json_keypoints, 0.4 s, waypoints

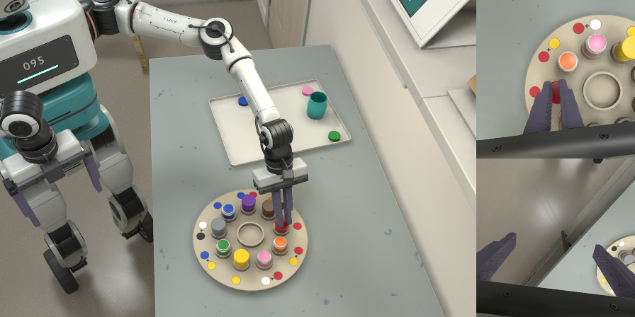R 466 -100 313, 0 0 -100, 0 100 0, 128. L 681 339 78, 33 -10 -94, -32 -95 -1, 13. Camera 1108 -157 1123, -49 39 -78, 62 79 1
{"right": {"points": [465.8, -100.1, 433.4, 465.9, -174.0, 313.4, 466.0, -26.0, 313.5]}, "left": {"points": [642.1, 351.3, 190.8, 676.2, 323.3, 78.0, 686.5, 354.3, 78.2]}}

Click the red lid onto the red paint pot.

{"right": {"points": [466.4, -99.2, 433.2, 466.4, -173.1, 313.1, 466.4, -25.1, 313.2]}, "left": {"points": [641.5, 351.6, 171.6, 674.8, 323.2, 58.7, 685.3, 354.2, 58.7]}}
